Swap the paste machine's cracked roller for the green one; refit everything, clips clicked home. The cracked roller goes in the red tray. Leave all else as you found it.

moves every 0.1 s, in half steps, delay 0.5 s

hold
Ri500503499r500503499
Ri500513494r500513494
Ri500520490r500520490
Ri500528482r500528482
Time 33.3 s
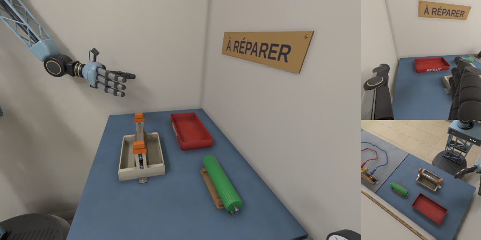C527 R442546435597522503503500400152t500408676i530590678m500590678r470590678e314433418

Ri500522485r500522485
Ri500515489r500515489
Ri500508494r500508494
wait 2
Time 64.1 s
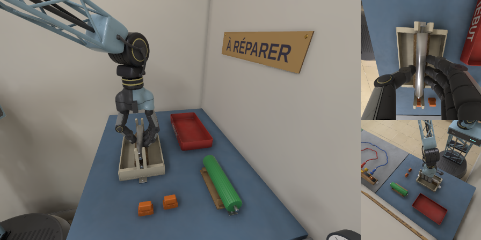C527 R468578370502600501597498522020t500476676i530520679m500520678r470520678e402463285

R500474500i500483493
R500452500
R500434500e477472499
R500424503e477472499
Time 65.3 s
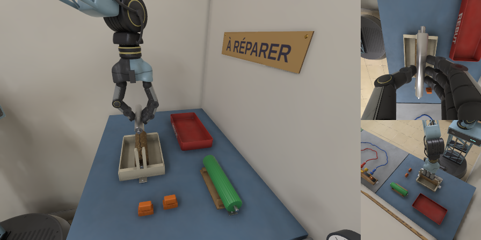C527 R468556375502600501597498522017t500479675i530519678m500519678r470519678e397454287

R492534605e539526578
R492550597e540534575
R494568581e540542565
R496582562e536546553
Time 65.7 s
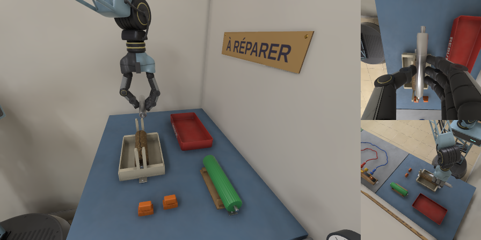C527 R466557398501600501597499522017t500479675i530519678m500519678r470519678e405455301

R495586538e530546535
R497582517e524540520
R499572506e520534510
R500562500e516528505
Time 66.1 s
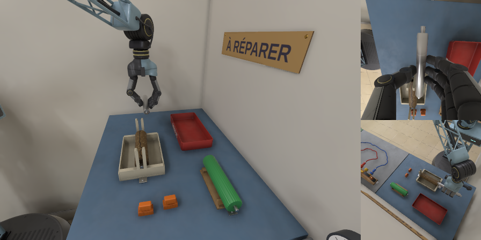C527 R465565420501600500597499522017t500479675i530519678m500519678r470519678e414461318

R499552498e512524503
R499538498
R499520498
hold
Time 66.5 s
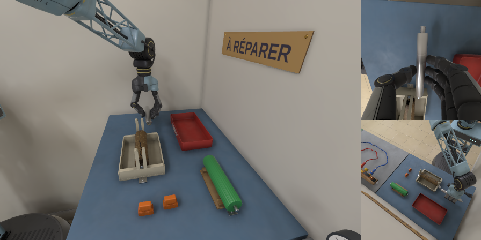C527 R465583427501600500597499522017t500479675i530519678m500519678r470519678e421471327

hold
R500498500
R500500500t500523490i500487495m500487495r500487495
R502500499t500508498i500495499m500496499r500495499
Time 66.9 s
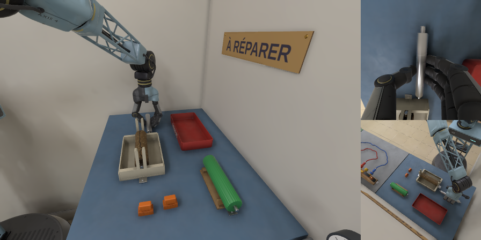C527 R464594427501600501597498522017t500479675i530519678m500519678r470519678e424476329

R500500497t500499500i500501500m500501500r500501500
hold
Rm500501500r500501500
Rt500500499i500501500
Rt500497500i500503500m500503500r500503500
Rt500492500i500508500m500508500r500508500
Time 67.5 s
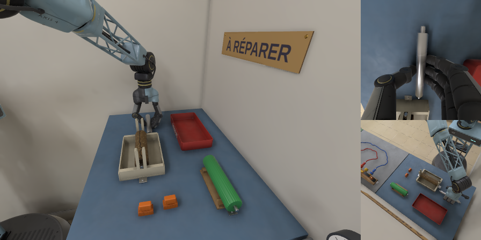C527 R465594427502600501597498522019t500478675i530520678m500520678r470520678e424476329

R500498500t500487501i500511500m500511500r500514500
R500480500t500482500i500512500m500512500r500518499
R502456499t500483500i500512500m500512500
R501428494t500491500r500507500e483468483
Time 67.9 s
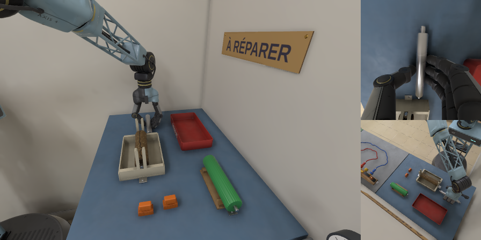C527 R464594427502600501597498522022t500476675i530522678m500522678r470521678e424476329

R501412484t500498500e477460475
R503410466r500499501e467450462
R503414446500500497500r500499500e464448450
R505432425e460454435
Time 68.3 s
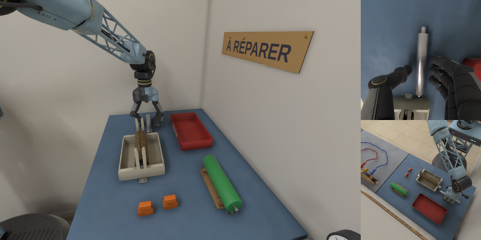C527 R464591427502600501597498522047t500463676i530533678m500533678r470536678e423475329

R506450409e460462428
R507468401499500498500e461472422
R508480395e461478422
R507492394499500498500e460482425
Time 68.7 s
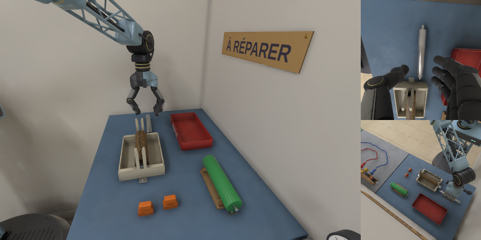C527 R465576423502600501597498522058t500458675i530539678m500539678r470540678e418466323

R509500393e462488427
R508512395500500497500e464494430
R507524401e469502433
R504546420e484514450
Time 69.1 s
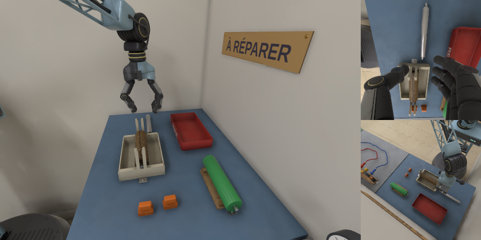C527 R466564403505600501597495522058t500458676i530539678m500539678r470539678e409458308

R503566443e501524467
R503572470e514528485
R500566490499502498500e520526498
R499554498
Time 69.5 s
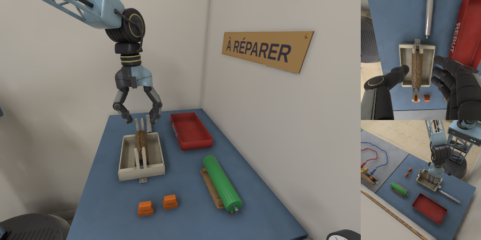C527 R468565380507600502597493522058t500458676i530540678m500539678r470539678e401455292

R500540500
R500522500
R498508501
hold
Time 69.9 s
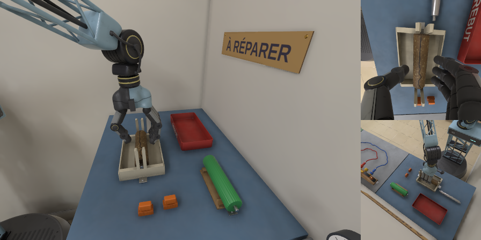C527 R468578370506600502597493522058t500458676i530540678m500539678r470539678e400459284

hold
R500502500t500501500i500498500m500498500r500499500
R500504500t500505500i500495500m500495500r500495500
hold
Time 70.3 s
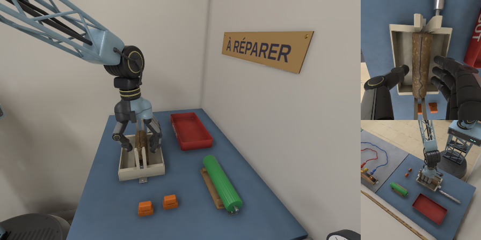C527 R468585370507600501597493522058t500458676i530540678m500539678r470539678e403463285

Ri500494500m500495500r500495500
R500500500t500505500i500494500m500495500r500495500
Ri500494500m500495500r500495500
Rt500505500i500494500m500495500r500495500
Rt500504500i500494500m500495500r500495500
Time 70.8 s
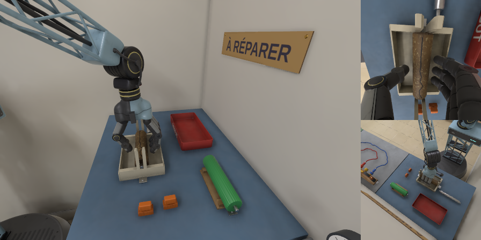C527 R468586370507600501597493522056t500459676i530538678m500538678r470538678e403463285

Rt500499500i500499499m500495500r500499500
Rt500511497i500493498m500494499r500495499
Rt500524492i500487496m500489496r500489497
R498496501t500534486i500482494m500483494r500483494
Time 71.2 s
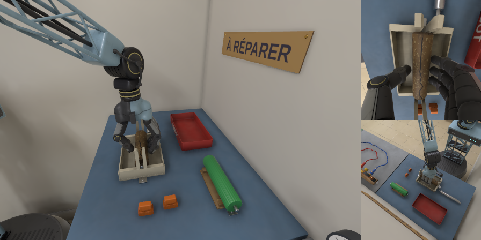C527 R468586370507600501597493522044t500464676i530531678m500532678r470532678e403463285

R500476500t500532487i500482494
R500452500i500481494m500482494r500482494e483482493
R499434498r500482495e477476492
R500426500e474472494
R500420500e473468497
R501420502
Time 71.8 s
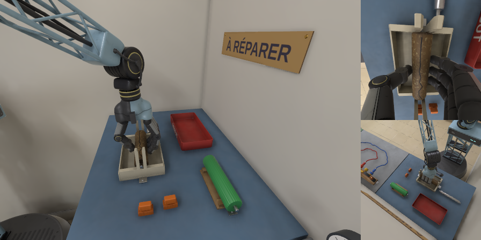C527 R468586370507600501597493522037t500468675i530529678m500529678r470529678e403463285

R506424505
R512430513e488482511
R532448531e516502525
R552470551e540518545
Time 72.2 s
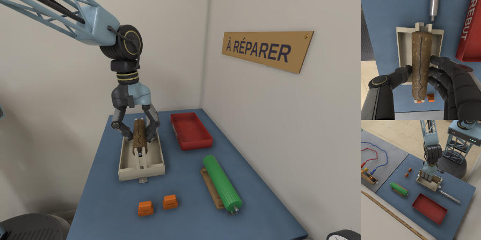C527 R468572369507600501597492522037t500468675i530529678m500529678r470529678e399458284

R568494570e560532563
R574510578e569544571
R578520577500500500500
R578526577
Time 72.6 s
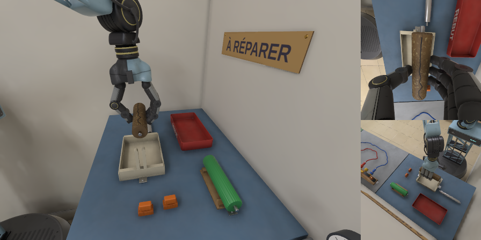C527 R470556371507600501597493522037t500468675i530528678m500529678r470529678e394452285

R576526578e560556580
R575526576e556560581
R575530576e549562585
R573538573
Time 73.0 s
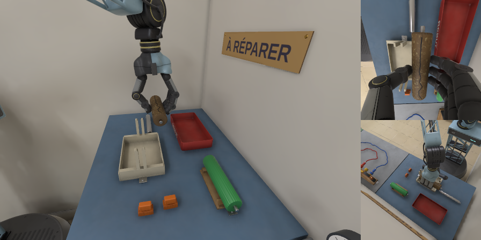C527 R484555386506600501597494522037t500468675i530528678m500529678r470529678e405458297

R560552563500498497500
R548562546
R529558526500500497500
R513548511e513530511
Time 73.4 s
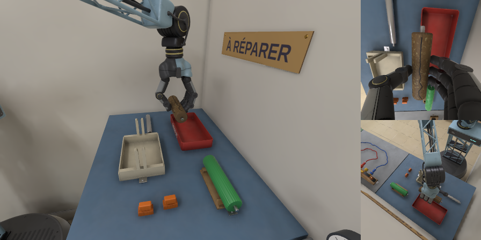C527 R501561402505600501597495522037t500468675i530528678m500529678r470529678e419470314

R503526500e506516495
hold
hold
hold
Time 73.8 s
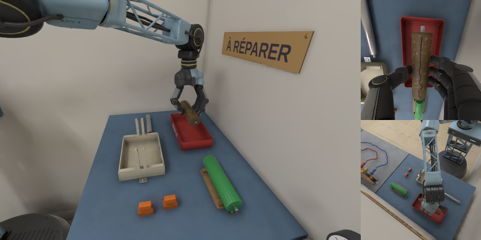C527 R513572414505600501597495522037t500468675i530528678m500529678r470529678e427484331

hold
hold
R497518500
R497538500
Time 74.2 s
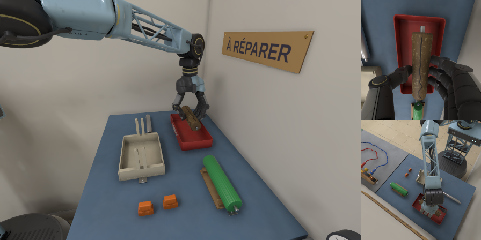C527 R513577414506600501597494522037t500468675i530528678m500529678r470529678e429488333

R497548500
R498544501
R497538500e508522497
R500532500
R500516500
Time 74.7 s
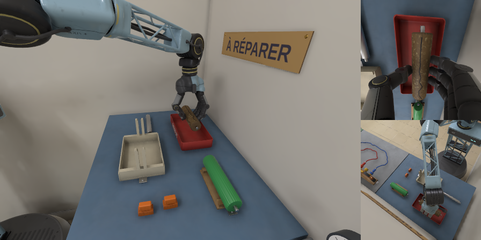C527 R513578414506600501597493522037t500468675i530528678m500529678r470529678e429488332

R500504500
hold
hold
R499502498t500516495i500490498m500491498r500491498
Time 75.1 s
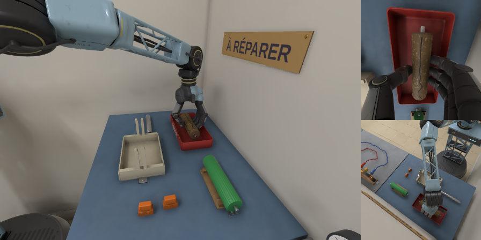C527 R513588414506600501597494522037t500468675i530528678m500529678r470529678e430492332

Rt500499500i500499500m500499500r500499500
Ri500501500m500501500r500501500
hold
Rt500500499i500501500m500501500r500501500
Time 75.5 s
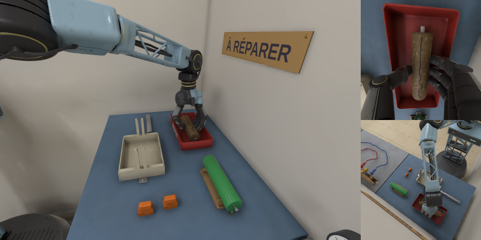C527 R513590414506600501597494522037t500468675i530528678m500529678r470529678e431494332

Rt500499500i500501500m500501500r500501500
Rt500496500i500505500m500505500r500505500
R500498500t500494501i500508500m500507500r500506500
R500478500t500494501i500505500m500505500
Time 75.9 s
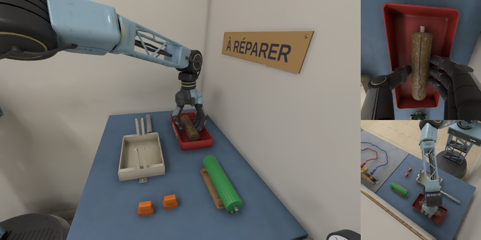C527 R513590414507600501597493522041t500466675i530530678m500530678r470530678e431494332

R500452500t500498501r500502500
R503430493e488468494
R506420481e487466485
R512430452e487470468
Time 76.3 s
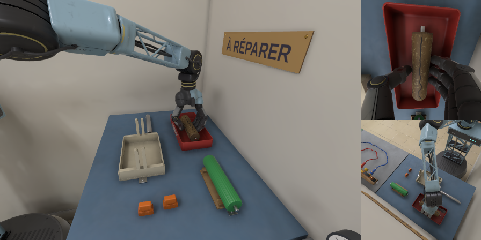C527 R513591414506600501597494522046t500464675i530533678m500533678r470533678e431494332

R519444424e486472453
R524466404e488482442
R527478397e488490439
R527486394e488496439
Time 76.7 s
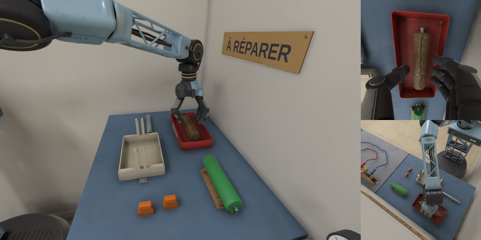C527 R513580413507600501597493522053t500461676i530537678m500537678r470536678e429489332

R527490394e488498442
R529492393e487500445
R529492393e487502448
R528490396e486504451
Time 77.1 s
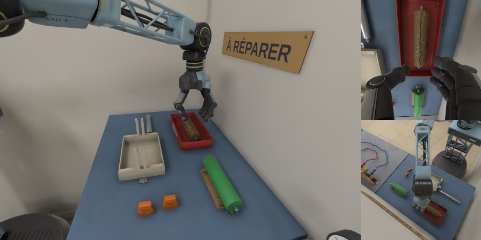C527 R517569397507600501597493522052t500461676i530537678m500537678r470536678e426483323

R528492396e489506454
R527496394499500498500e490508455
R528504396e491514457
R523522409
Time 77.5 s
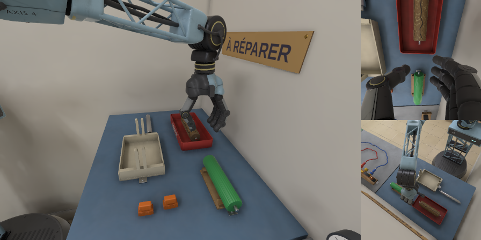C527 R523567374506600502597493522052t500461676i530537678m500537678r470536678e424483310

R520540429
R511550457
R504544482
R500526497
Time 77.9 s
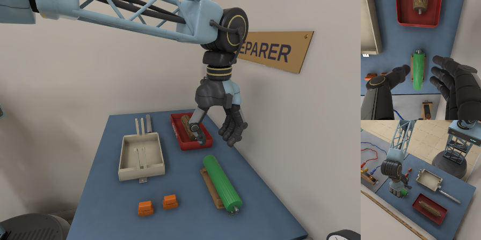C527 R529566351507600502597493522052t500461676i530537678m500537678r470536678e421484300

hold
hold
hold
hold
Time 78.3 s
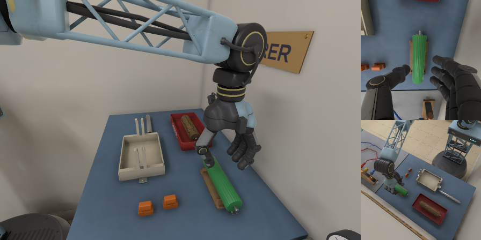C527 R532574338507600502597493522052t500461676i530537678m500537678r470536678e421489294

hold
R496518498t500497500i500503500m500503500r500503500e501514492
R495538496
R498548497
R500540500
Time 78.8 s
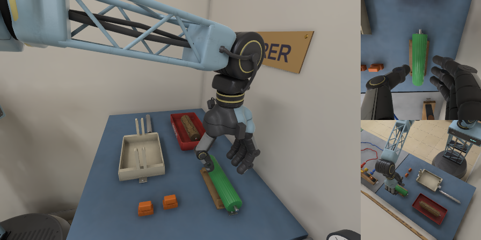C527 R532576338507600501597493522052t500461676i530537678m500537678r470536678e421490294

R498534501
R500530500
R500518500
hold
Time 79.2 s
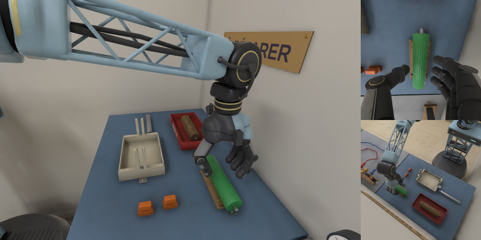C527 R532582338507600501597493522056t500459676i530539678m500539678r470538678e422493292

hold
hold
hold
R499500498t500504500i500496500m500496500r500497500
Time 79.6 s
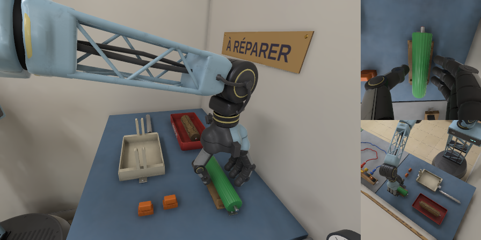C527 R532589338507600501597493522057t500459676i530539678m500539678r470539678e423496292

R499502498t500505500i500495500m500495500r500495500
Rt500505500i500495500m500495500
Rt500505500i500495500m500495500r500495500
Rt500505500i500495500m500495500r500495500
Rt500505500i500495500m500495500r500495500
Rt500505500i500495500m500495500r500495500
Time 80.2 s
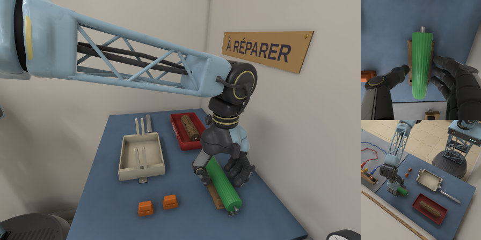C527 R531589338507600501597493522055t500460676i530538678m500538678r470538678e423496292

Rt500502500i500499500m500499500r500495500
Rt500512496i500494498m500494498r500495498
Rt500524491i500487496m500488496r500489496
Rt500534486i500482495m500482495r500483495
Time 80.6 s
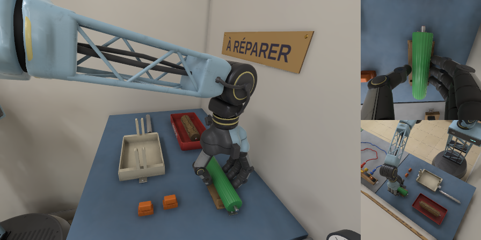C527 R531589338507600501597493522043t500465676i530532678m500532678r470532678e423496292

R500496500t500532487i500483495m500483495
R500474500t500532487i500482495m500482495r500483495
R497448502e492480496
R481424508
R463418517
R438422530
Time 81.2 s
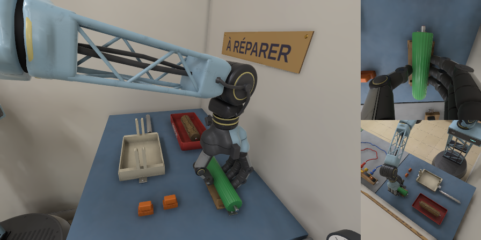C527 R531589338507600501597493522038t500469675i530530678m500530678r470530677e423496292

R418436540e457432472
R406452544
R402462546
R400464550
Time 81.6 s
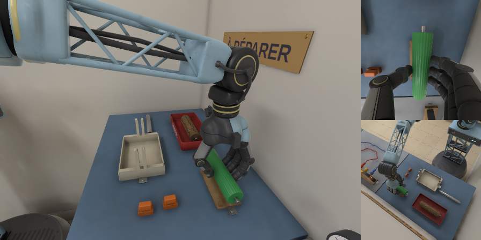C527 R530580339507600501597493522037t500469675i530529678m500529678r470529678e421491291

R399464551e456440487
R399466548e457446489
R399466548e456446494
R399470551e457448502
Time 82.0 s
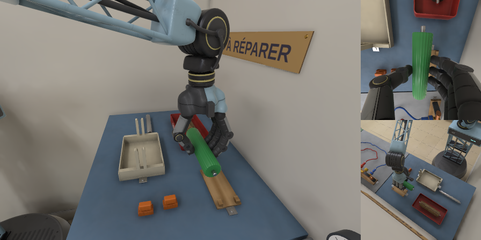C527 R514567346508600501597492522037t500469675i530529678m500529678r470529678e412476286

R402476549e461452504
R414500542e474466504
R431522535e488482504
R459538522e502500503
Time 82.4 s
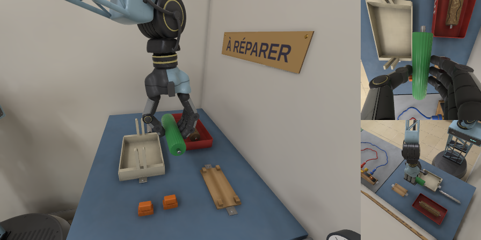C527 R493559357508600501597492522037t500469675i530529678m500529678r470529678e402462284

R483540510e510512500
R496526501e509512499
R499508498e503506498
hold
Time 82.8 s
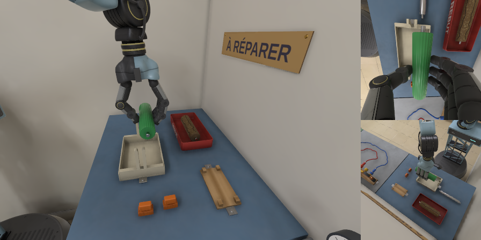C527 R473556367508600501597492522037t500469675i530529678m500529678r470529678e393451285

hold
R500508500
R500516500
R500520500
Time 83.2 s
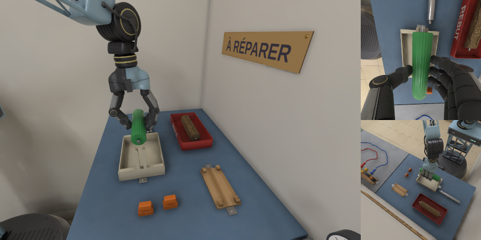C527 R468563370507600501597493522037t500469675i530529678m500529678r470529678e394452285

R500518500
R500518500
R500520500
R498522501e512512499
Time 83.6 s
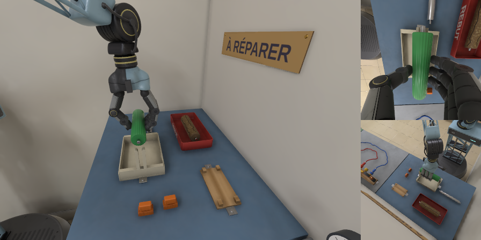C527 R468564370507600501597493522037t500469675i530529678m500529678r470529678e394453285

R498526501e512514499
R500536500e516518501
R500548500e518522502
R500550500e518522502
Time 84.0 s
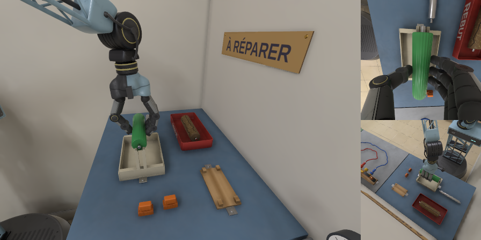C527 R468568370507600501597493522037t500469675i530529678m500529678r470529678e396454285

R500546500e517520503
R500536500e514516502
R498526501e510512503
R499514498e505506504
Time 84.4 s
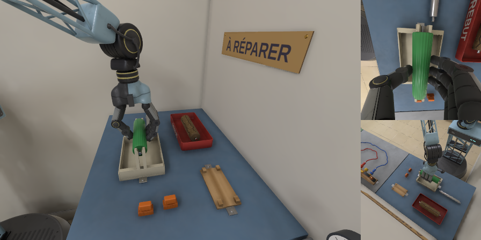C527 R468574370507600501597493522037t500469675i530529678m500529678r470529678e399457285

Re500502500
hold
hold
R500502500t500524491i500486496m500487496r500487496
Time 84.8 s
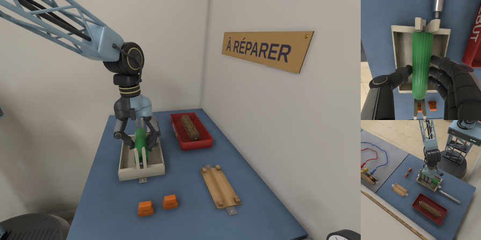C527 R468584370507600501597493522037t500469675i530529678m500529678r470529678e403462286

Rt500508498i500495499m500495499r500495499
Rt500499500i500501500m500501500r500501500
hold
Ri500501500m500501500r500501500
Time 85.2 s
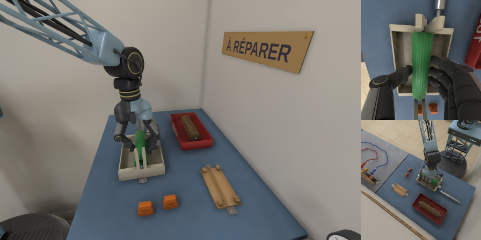C527 R468586370507600501597493522037t500469675i530529678m500529678r470529678e403462286

Rt500499500i500501500m500501500r500501500
Rt500498500i500503500m500503500r500503500
R500498500t500494500i500507500m500507500r500507500
R500480500t500493500i500506500m500506500r500506500
R498456501t500495500i500504500m500504500r500504500
R499432506i500501500m500501500r500501500e477470499
R499420516e478470504
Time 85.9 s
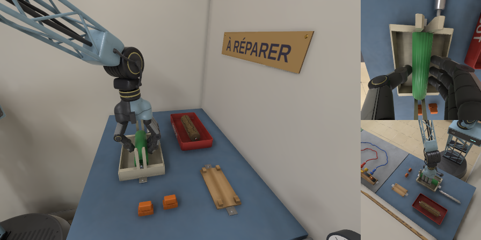C527 R468586370507600501597493522042t500467675i530531678m500531678r470531678e403462286

R498422541498500501500e491474521
R496436567
R494456591500500503500
R494474601500500503500e532500568
